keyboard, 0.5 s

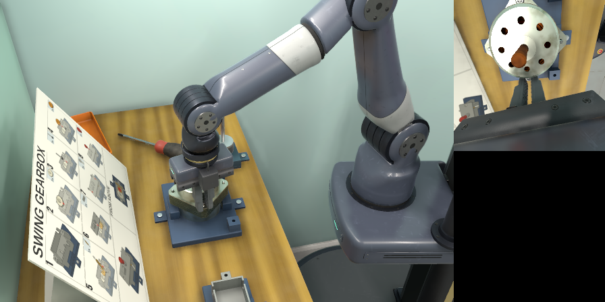R -54 708 702, 0 100 1, 91 -1 41, 10. Base. Camera 791, -1 63 77, 100 1 0

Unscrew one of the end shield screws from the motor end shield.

> a2 s1 e19 z15
